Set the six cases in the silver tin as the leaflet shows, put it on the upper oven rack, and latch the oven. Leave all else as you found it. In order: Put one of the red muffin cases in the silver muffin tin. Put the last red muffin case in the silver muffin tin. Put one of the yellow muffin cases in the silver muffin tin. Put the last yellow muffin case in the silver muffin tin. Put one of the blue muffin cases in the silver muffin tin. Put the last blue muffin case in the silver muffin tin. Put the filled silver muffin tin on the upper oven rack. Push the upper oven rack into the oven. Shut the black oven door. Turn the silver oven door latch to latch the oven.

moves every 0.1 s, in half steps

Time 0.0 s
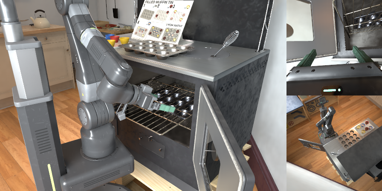C524 R521593446580543543453500588110e435503477

hold
R500496500
R500486500e500486500
R502474501e501470498
R502462501e501460498
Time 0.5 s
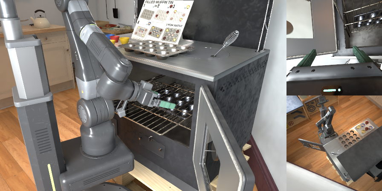C524 R521589446580543543453500588110e435500477

R500452500e495460506
R500448500e492460509
R500452500e495460506
R502456501e497460503
R502460501e501458498
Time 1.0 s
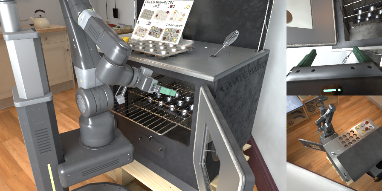C524 R521576446580543543453500588110e434489478

R502460501e503456497
R500458500e500456500
R500456500e500458500
R500458500e501458498
R502460501e501458498
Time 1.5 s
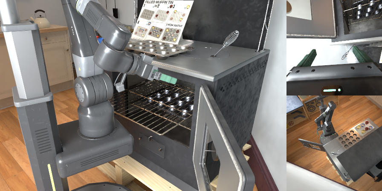C524 R521565446580543543453500588110e434478478

R502460501e500458500
R500458500e500458500
R500462500e504456495
R502472501e512452486
R502484501e509468489
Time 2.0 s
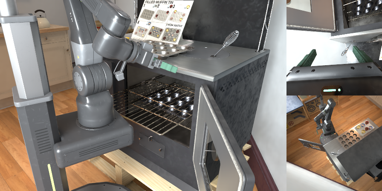C524 R521556446580543543453500588110e435466477

hold
hold
R502498507496494499472
R503498515490486499500
R505500528482472500500
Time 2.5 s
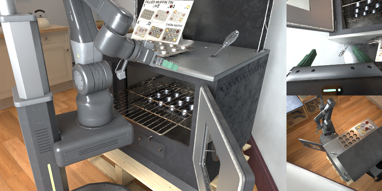C524 R521555448577545546447504584100e434465476

R506498542473460498500
R508498552467448496500
R508496559464442493500
R509492560464440490500
R508490562465438486500
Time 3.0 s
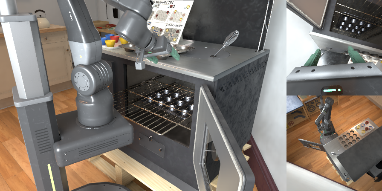C524 R524554463552558562415530543082e429465468

R509490560465438483500
R512488560466438482500
R515486563469438481500
R518486568470438480500
R520484572471438478500
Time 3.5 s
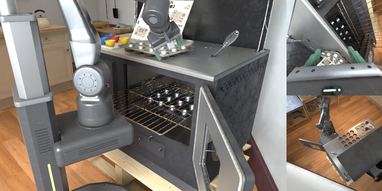C524 R528551480526572565415549479082e431464458

R519482576474438475500
R517482582475438474500
R514480588476438472500
R514480598479438472500
R514482607481438473500
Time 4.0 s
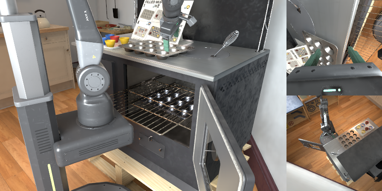C524 R532546503509582557457554428082e441462452

R512484615482438472500
R509484623485440471500
R499486625486442473500
R489488627489444475500
R479490627492448475500
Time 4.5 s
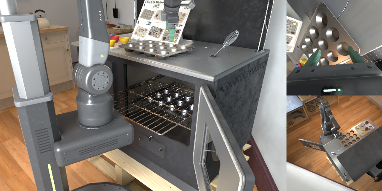C524 R532543537502588547515546413082e456462459

R472490626492450475500
R465492622494452476500
R457494621495454478500
R452498619497456479500
R446500617497458479500
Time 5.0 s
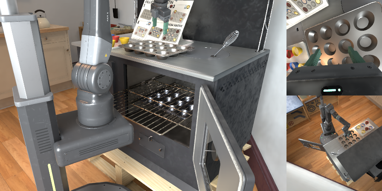C524 R522541570502591542559533426082e463464474

R440504611498458480500
R432506608498460480500
R426506603498462480500
R420506600500462482500
R414508595501462483500
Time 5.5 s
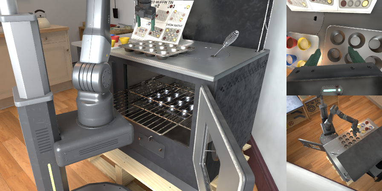C524 R503543599503592540587517453082e463468492

R410510591501464483500
R405508584501466483500
R400508578501466483500
R405508566502468486500
R418508554502474488500
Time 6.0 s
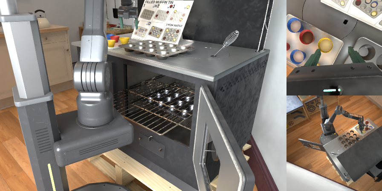C524 R478546620505591541598503482082e455474506

R441504536504482493500
R462502520504488495500
R484498507
hold
R500498497500500500500
hold
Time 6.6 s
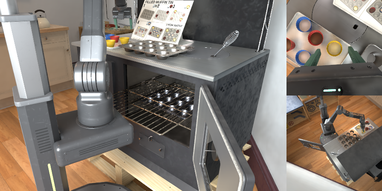C524 R470547625505590543599500489082e452476510

hold
B495505500
B486514500
B475524500
B466533501
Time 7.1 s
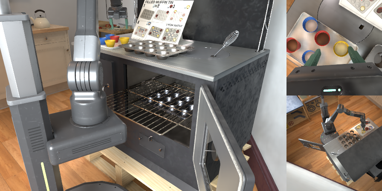C524 R461547627504590543599500489082e445476512

B460539501
B457542500
B456543500
B458542501
B462537501
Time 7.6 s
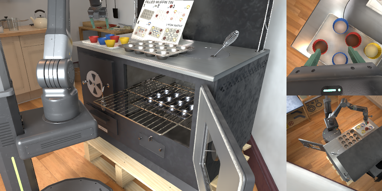C524 R429547635505590543599500490082e414476520

B468531500
R505498497 B476523500
B487513500
hold
hold
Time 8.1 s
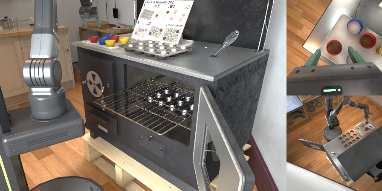C524 R418547638505590543599500489082e400476523

hold
hold
hold
hold
hold
R500506500
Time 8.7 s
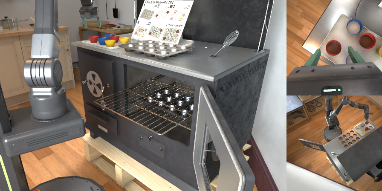C524 R418547638505590543599500490082e400476523

R499514502
R498528509
R498540512
R498548512
R498548509
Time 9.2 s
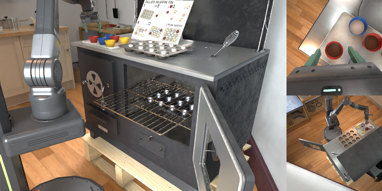C524 R418555641505590543599500489082e400478527

R497540503
R497530500
R498518499
R501510498
R501502498
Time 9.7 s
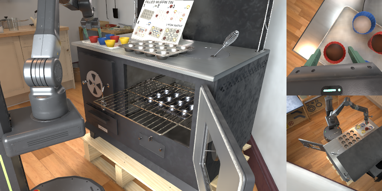C524 R418563642505590543599500490082e400480530

R500500497
R500498497503498500479
hold
R500498497500500500500
hold
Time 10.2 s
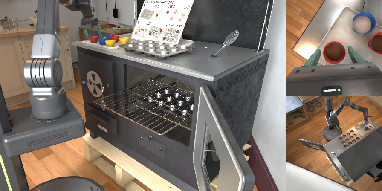C524 R418563642504590544600500490082e400480530

hold
hold
R500496497
R500492497500500500492
R500482497
R500468497
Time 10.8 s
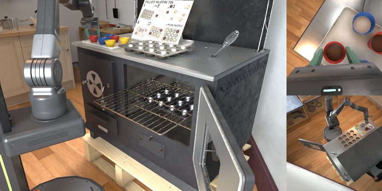C524 R418562642504590543600500490066e400480529

R501456498
R501450498
R500450497
R500462497
R500476497
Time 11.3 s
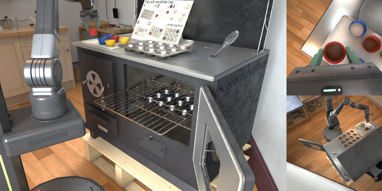C524 R418551642504590543600500490066e400478527

R500490497
hold
hold
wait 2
R501496496
hold
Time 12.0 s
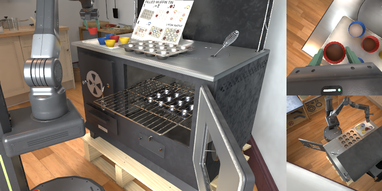C524 R418549641504590543600500490066e400478526

hold
hold
R511498491500502500500
R524498484500504500500
R547498472500508500500
R567498462500514500500
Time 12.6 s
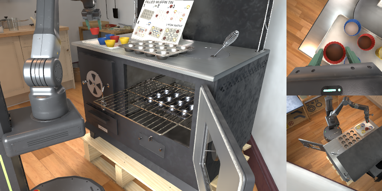C524 R423549639506590543599500487066e402477524

R584496451500516500500
R595498444500518500500
R599498443500520500500
R599500443500520500500
R599498443500520500500
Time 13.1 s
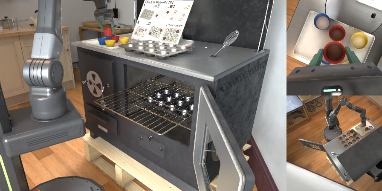C524 R447549625512590542596501471066e409473516

R599498443500520500500
R599498443500520497500
R600498441500520497500
R600498441500520500500
R599498443500518500500
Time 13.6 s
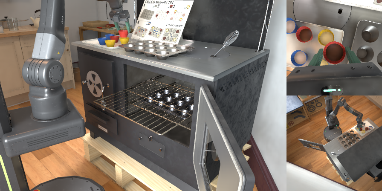C524 R474549610520590539589501454066e416471511

R599498443498518499500
R599498443498520499500
R600498441500520500500
R599498440500520500500
R598498441501520498500
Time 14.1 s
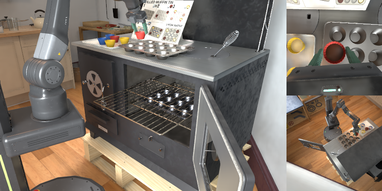C524 R501550594526590535579501439066e425472508

R598498444501520498500
R599498443498520499500
R598498441498520499500
R598498441500518500500
R598498441501518498500
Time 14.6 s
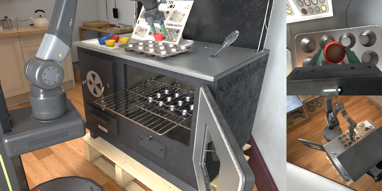C524 R527550579532590529567500426066e436475508

R599498443501520498500
R596498443498520499500
R587498448498518499500
R573498455500514500500
R551498468501510498500
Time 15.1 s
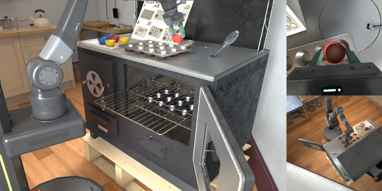C524 R551550565536590524554500416066e450481508

R531498479501506498500
R512498489498504499500
hold
hold
hold
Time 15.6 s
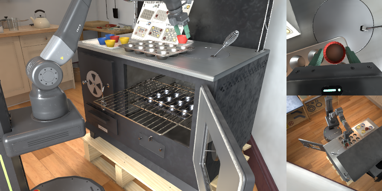C524 R556550563537590522551500414066e452483508

hold
hold
hold
R497498500
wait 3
R498504499
R498512499
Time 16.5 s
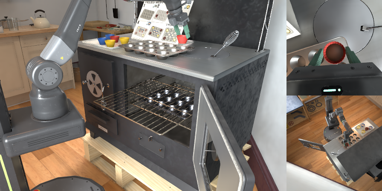C524 R556550563537590522552500414066e452483508

R498526499
R498536499
R498540499
R497538497503500500500
R497532497
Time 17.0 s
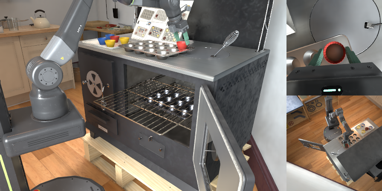C524 R556560563537590523552500414066e453484509

R498522499500500500500
R498512499
R498504499500500500514
R498500499500500500510
hold
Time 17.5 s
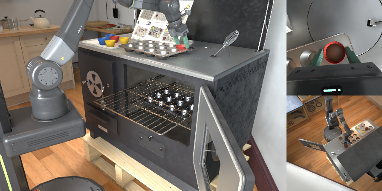C524 R556563563537590523551500414066e454485510

hold
hold
hold
R497488497
R496478499
R490464505500498500500
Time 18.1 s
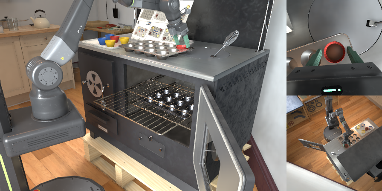C524 R555561563537590523551500414076e453484509

R480458514500494500506
R458462527500490500500
R441472542500488500500
R425484554500484500500
R415494562500480500500
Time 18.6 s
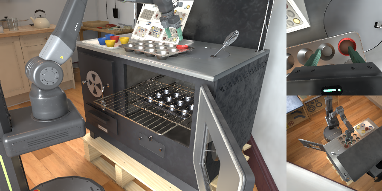C524 R544553572535590526559500420082e446480510

R411496564500478500500
R411498564499480502500
R411498564499480502500
R411498564500480500500
R411496564500478500500
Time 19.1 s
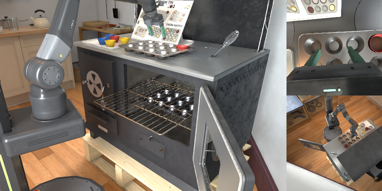C524 R520553590529590531574499432082e435477513

R410496562499478502500
R410498562500480503500
R411498564502480501500
R411498564500480500500
R410498562500478500500
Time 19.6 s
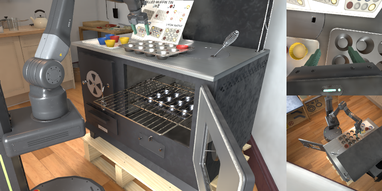C524 R497553608523591535585499447082e427476517

R410496562499478502500
R413496562500480503500
R413496562502480501500
R411496561500480500500
R411496561500478500500
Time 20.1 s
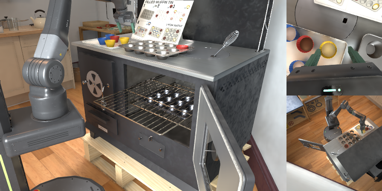C524 R473552625515591538594499465082e420478524

R412498559500480500500
R420496553502482501500
R431496547502484501500
R451496532499488502500
R470498519499492502500
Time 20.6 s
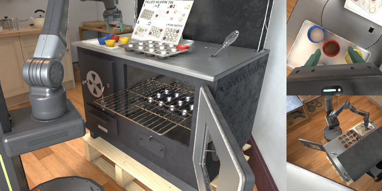C524 R454552639509591540598500480082e414482531

R486498507
R496498499
hold
hold
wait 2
R501496496
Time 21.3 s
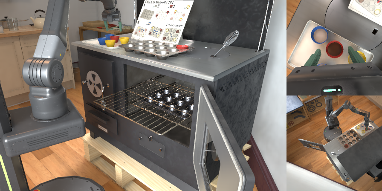C524 R453552641508591540598500481082e414483532

hold
hold
hold
R500504497
R500510500
R500520503
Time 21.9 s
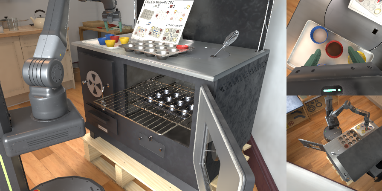C524 R453553641508591540598500481082e414483533

R500526503
R500530503
R499528502
R500524500
R500518497
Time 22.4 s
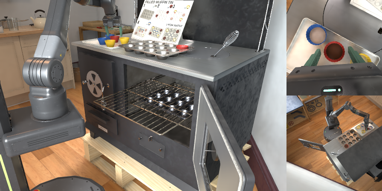C524 R453561642508591540598500481082e415485535

R500512497
R500506497
R500502497
hold
R500498497501500498479
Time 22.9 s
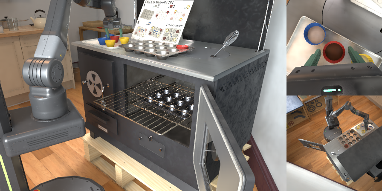C524 R453563642508591540598500481082e415485536

hold
hold
hold
hold
hold
hold
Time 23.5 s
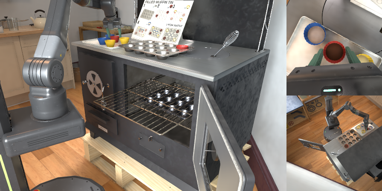C524 R453563642508591540598500481066e415485535

R498492496500500500493
R498482496
R500466497
R500454497
R500450497
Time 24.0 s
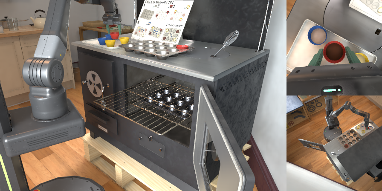C524 R453556642508591540598500481066e414484534

R498450496
R498464496
R498476499
hold
R500494497
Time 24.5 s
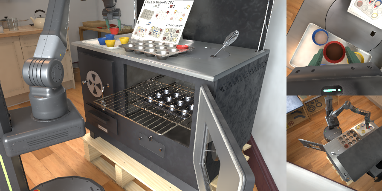C524 R453549642508591540598500481066e414483533

hold
hold
R503498487500502500500
R509498474500506500500
R520496452502510501500
R530496431500514500500
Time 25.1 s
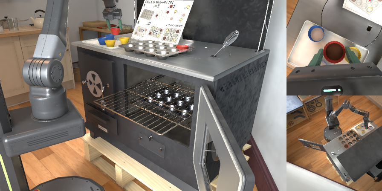C524 R456549635510591540597500476066e414481529

R540498413500516500500
R542498404500518500500
R545498399500520500500
R545498399498522499500
R545500399498520499500
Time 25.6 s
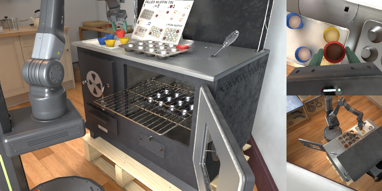C524 R468550610517591538591500459066e414471512

R545498399499520502500
R546498397500520500500
R545498399500520500500
R540498410500518500500
R534498424497516500500
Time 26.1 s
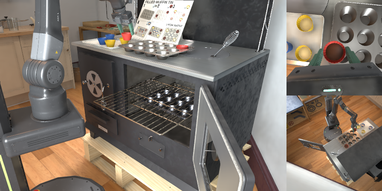C524 R479550584523591535583501444066e413466496

R524500444497512500500
R514500465500508500500
R506500484
R502498494
hold
hold
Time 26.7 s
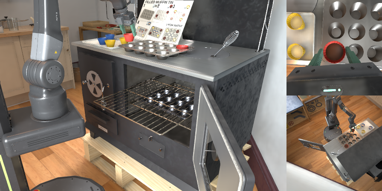C524 R482550578524591533580500440066e413465492

hold
hold
hold
R498500499
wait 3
R500504500
R500512500
R498526499
R500536497
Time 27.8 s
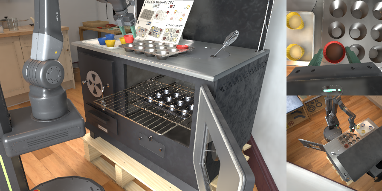C524 R482553578524591533580500440066e413465493

R500540497
R500538497
R498530499
R498522499
R500514497
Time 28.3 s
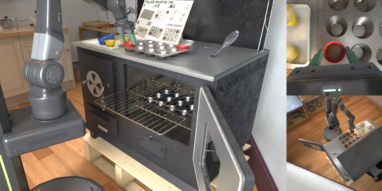C524 R482562578524591533580500440066e415466496

R500506497500500500514
R500502497498500499510
hold
R498498499
hold
